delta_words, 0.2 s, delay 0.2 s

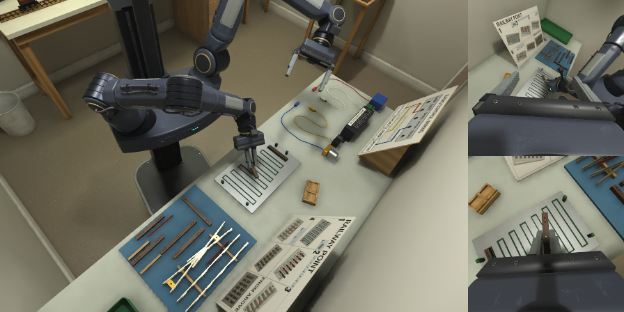R 138 923 580, 21 78 -59, -94 -1 -35, 13. L 278 608 714, -37 52 -77, -93 -20 30, 110. Base. Camera 1015, 6 83 55, 100 -7 0

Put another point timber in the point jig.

R right 64 down 11 away 51 ccw 17 close 13 L right 0 tipaway 0 B500500500
